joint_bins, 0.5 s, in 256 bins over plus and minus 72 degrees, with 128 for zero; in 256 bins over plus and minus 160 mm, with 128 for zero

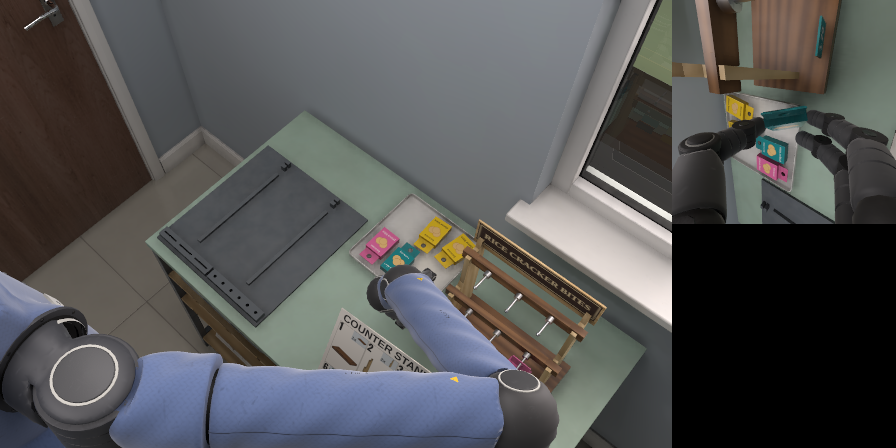R joints 83 63 -123 113 -32 -41 -44, 701 -437 129, 49 -9 -87, -85 19 -50, 44, tips 0 -35 176, 15 37 178, -15 27 176. Torso joints 906. Base. Camera 19 -694 1620, 43 31 -85, 52 -85 -4

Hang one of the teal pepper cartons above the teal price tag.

131 135 127 133 125 130 86 48 128 128 128 128 128 128 128 128 128 128 128 128 128
